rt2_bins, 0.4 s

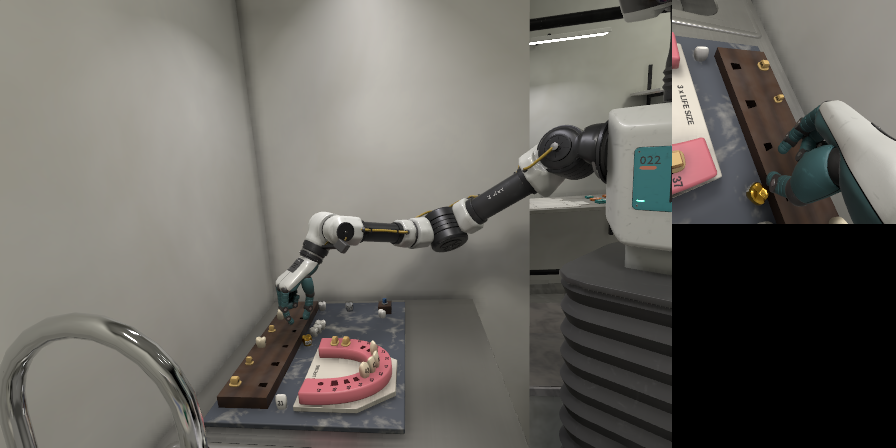R 495 -558 98, 1 0 -100, 100 -6 1, 12, tips 15 28 125, 15 67 125, 6 43 74, -10 40 66, -21 39 60. Base. Camera 891 244 486, -54 -82 -19, -82 56 -9

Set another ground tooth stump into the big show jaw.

0 108 61 124 128 129 73 223 128 128 128 128 128 128 128 128 128 128 128 128 128 128 128 128 128 128
